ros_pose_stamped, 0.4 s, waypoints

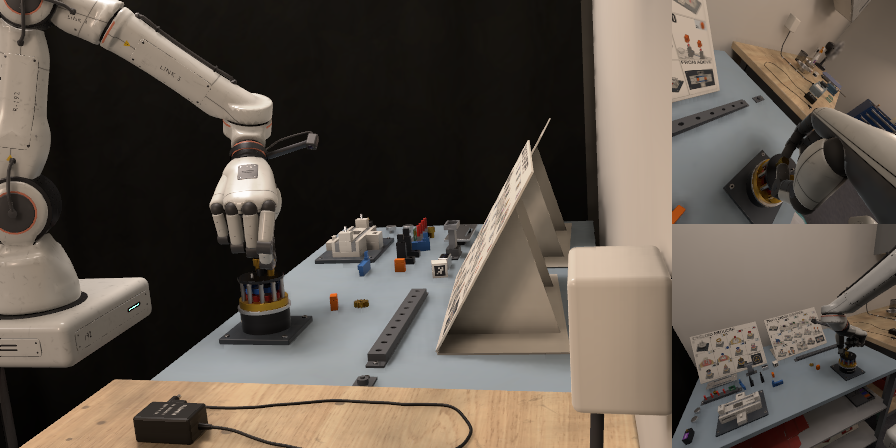R 492 27 111, 2 -6 -100, 25 -97 6, 1, tips 24 50 154, 26 81 156, 9 63 89, -14 60 80, -31 59 72. Base. Camera 948 -1182 424, -26 95 -19, 96 25 -9
pose: {position: {x: 0.4921, y: 0.0266, z: 0.1106}, orientation: {x: 0.991, y: 0.128, z: 0.005, w: 0.030}}
gripper: {position: 0.0011}
thumb: {thumb_x: 0.0242, thumb_y: 0.0499, thumb_z: 0.1540}
index: {index_x: 0.0259, index_y: 0.0813, index_z: 0.1559}
middle: {middle_x: 0.0093, middle_y: 0.0634, middle_z: 0.0891}
ring: {ring_x: -0.0144, ring_y: 0.0599, ring_z: 0.0802}
little: {little_x: -0.0310, little_y: 0.0594, little_z: 0.0724}
base: {forward: 0.0000, left: 0.0000, turn_left: 0.000}

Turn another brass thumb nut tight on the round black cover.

pose: {position: {x: 0.4928, y: 0.0288, z: 0.1108}, orientation: {x: 0.989, y: -0.144, z: -0.005, w: 0.029}}
gripper: {position: 0.0000}
thumb: {thumb_x: 0.0266, thumb_y: 0.0649, thumb_z: 0.1466}
index: {index_x: 0.0285, index_y: 0.0682, index_z: 0.1488}
middle: {middle_x: 0.0093, middle_y: 0.0632, middle_z: 0.0892}
ring: {ring_x: -0.0144, ring_y: 0.0614, ring_z: 0.0794}
little: {little_x: -0.0304, little_y: 0.0593, little_z: 0.0722}
base: {forward: -0.0001, left: 0.0000, turn_left: 0.000}
